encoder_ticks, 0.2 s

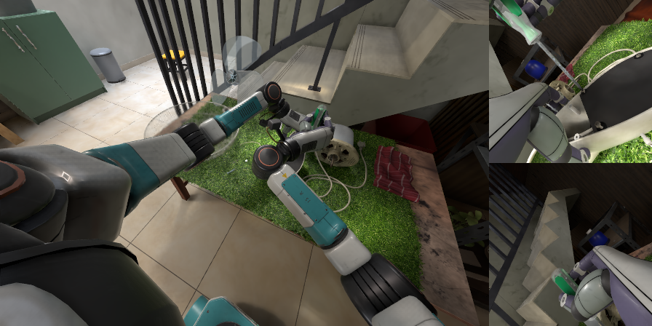R joints 52 -2 -68 89 -63 -95 161, 629 81 270, 97 22 5, 21 -97 13, 10, tips 15 33 121, 21 60 122, 3 56 121, -13 57 119, -27 56 107. L joints 62 24 -33 61 81 -72 -75, 697 130 94, 20 -15 -97, -13 97 -18, 71, tips 15 -7 122, 21 -96 121, 4 -89 123, -13 -87 119, -28 -88 105. Torso joints 185. Camera 174 42 545, 53 35 -77, 55 -84 0
2639,2026,1274,3059,1334,967,3878,10,15,33,121,21,60,122,3,56,121,-13,57,119,-27,56,107,2755,2321,1673,2740,2974,1233,1190,71,15,-7,122,21,-96,121,4,-89,123,-13,-87,119,-28,-88,105,185

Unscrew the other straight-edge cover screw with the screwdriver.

2642,2111,1257,3142,1394,1071,3869,0,14,61,108,21,48,119,5,45,115,-12,52,117,-27,56,108,2754,2321,1673,2738,2974,1234,1189,56,16,-21,121,21,-91,122,4,-81,123,-13,-85,120,-28,-88,105,185
